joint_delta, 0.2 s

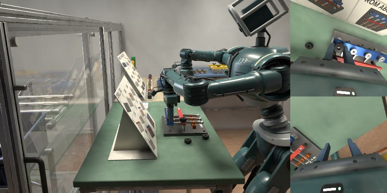R joints 100 96 -90 128 -85 98 57, 301 -399 135, 0 -1 -100, -42 -91 1, 56. L joints 84 14 -86 95 85 -93 -95, 424 -6 80, -1 0 -100, 9 -100 0, 29. Torso joints 376. Base. Camera 506 1224 493, 3 -97 -24, -100 -2 -4

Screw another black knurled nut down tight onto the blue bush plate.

L500500500500500500480472 B500500500
